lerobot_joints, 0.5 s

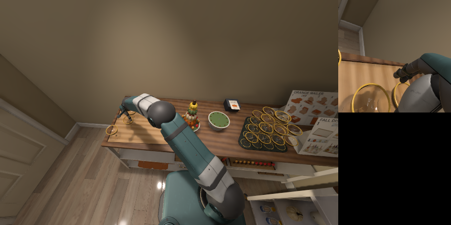R joints -49 56 68 18 0, 523 562 169, -1 0 -100, 65 76 -1, 96, tips 15 -10 124, 21 102 126, 4 104 125. Torso joints 671. Base. Camera 16 181 858, 63 6 -77, 10 -100 0
{"j1.pos": -49.3, "j2.pos": 56.5, "j3.pos": 68.5, "j4.pos": 18.4, "j5.pos": 0.1, "grip.pos": 100, "thumb_x.pos": 14.6, "thumb_y.pos": -9.6, "thumb_z.pos": 123.6, "index_x.pos": 21.5, "index_y.pos": 101.8, "index_z.pos": 125.6, "middle_x.pos": 4.1, "middle_y.pos": 103.7, "middle_z.pos": 125.3, "t1.pos": 670.9, "forward.pos": 0.0, "left.pos": 0.0, "turn_left.pos": 0.0}

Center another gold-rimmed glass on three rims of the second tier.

{"j1.pos": -49.5, "j2.pos": 59.7, "j3.pos": 66.4, "j4.pos": 17.0, "j5.pos": 0.1, "grip.pos": 100, "thumb_x.pos": 14.6, "thumb_y.pos": -9.6, "thumb_z.pos": 123.6, "index_x.pos": 21.5, "index_y.pos": 103.2, "index_z.pos": 125.4, "middle_x.pos": 4.1, "middle_y.pos": 103.9, "middle_z.pos": 125.3, "t1.pos": 670.9, "forward.pos": 0.0, "left.pos": 0.0, "turn_left.pos": 0.0}
